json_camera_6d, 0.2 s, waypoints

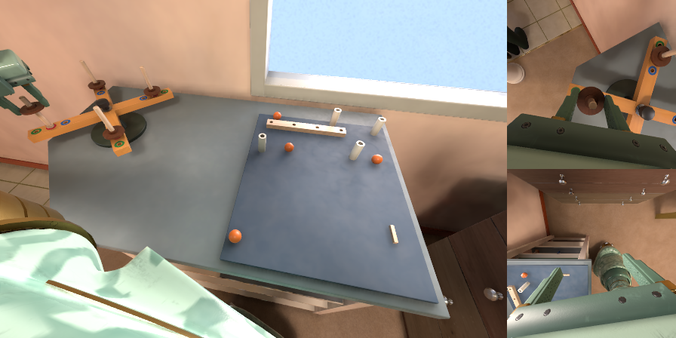R 455 117 130, 0 62 79, 5 79 -61, 110. L -549 -157 489, -20 37 91, 79 -48 37, 46. Base. Head 30 52. Camera 431, 0 -62 -79
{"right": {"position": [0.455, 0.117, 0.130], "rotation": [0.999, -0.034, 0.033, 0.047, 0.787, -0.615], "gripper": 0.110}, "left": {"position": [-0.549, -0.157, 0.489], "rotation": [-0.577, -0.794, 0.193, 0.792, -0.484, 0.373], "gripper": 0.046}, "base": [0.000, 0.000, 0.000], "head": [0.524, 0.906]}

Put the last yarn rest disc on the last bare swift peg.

{"right": {"position": [0.455, 0.116, 0.130], "rotation": [0.999, -0.035, 0.033, 0.048, 0.787, -0.615], "gripper": 0.110}, "left": {"position": [-0.548, -0.141, 0.508], "rotation": [-0.574, -0.795, 0.195, 0.794, -0.481, 0.372], "gripper": 0.036}, "base": [0.000, 0.000, 0.000], "head": [0.524, 0.907]}
